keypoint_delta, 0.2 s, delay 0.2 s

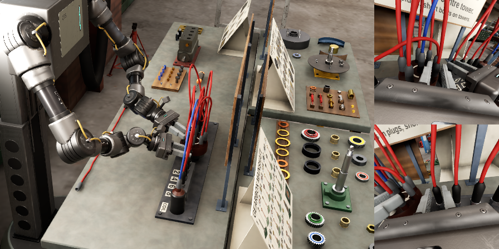R 80 1101 1493, 96 26 -1, -1 0 -100, 26. L 66 1077 1582, 80 20 -57, -58 0 -81, 23. Base. Camera 1219, 4 55 84, 100 -7 0

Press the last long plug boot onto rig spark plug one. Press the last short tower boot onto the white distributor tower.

R419469490483536518495526519 L454467544475543493489534495 B500500500
